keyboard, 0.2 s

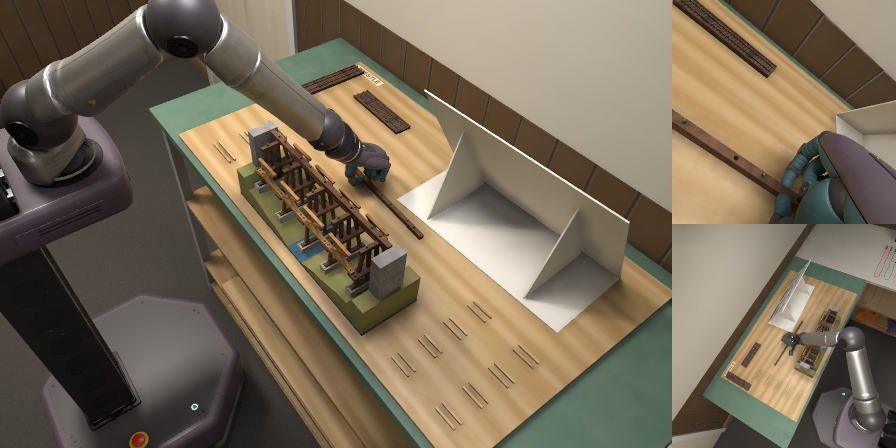R 63 854 895, 0 100 0, 84 0 54, 0, tips 18 35 106, 19 56 108, 7 44 65, -9 41 58, -21 40 53. Base. Camera 861, 0 74 67, 100 0 0

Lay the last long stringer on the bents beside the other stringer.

> r11 x1 middle 0 1 -2 ring -1 1 -1
